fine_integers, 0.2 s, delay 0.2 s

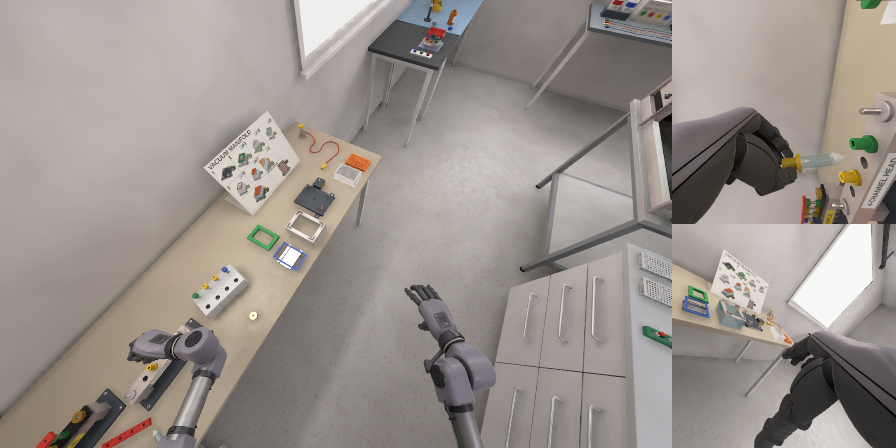R 325 -255 208, 33 9 -94, 91 25 34, 96, tips 15 -12 123, 26 105 124, 5 106 125, -16 106 122, -40 102 103. L 190 574 194, -53 67 -52, -61 -73 -32, 11, tips 15 -33 124, 21 -59 125, 5 -60 125, -12 -43 55, -28 -40 51. Base. Head 0 62. Camera 224 0 968, 47 0 -88, 0 -100 0
32455,-25499,20820,17635,23027,4052,9600,1501,-1207,12306,2592,10543,12444,500,10633,12532,-1610,10619,12174,-3972,10202,10318,19043,57356,19382,-22450,5949,10436,1089,1537,-3348,12405,2147,-5870,12537,500,-6004,12471,-1182,-4322,5527,-2778,-4032,5082,0,0,0,-14,10806

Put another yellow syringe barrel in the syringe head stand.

32458,-25519,20822,17624,23012,4063,9600,1499,-1201,12307,2591,10539,12445,500,10631,12533,-1610,10615,12175,-3972,10200,10320,18956,59058,16927,-21191,6728,11430,0,1636,-4455,12105,2047,-5070,12237,500,-5598,12382,-1171,-4326,5520,-2759,-4042,5084,-18,10,1,-16,10807
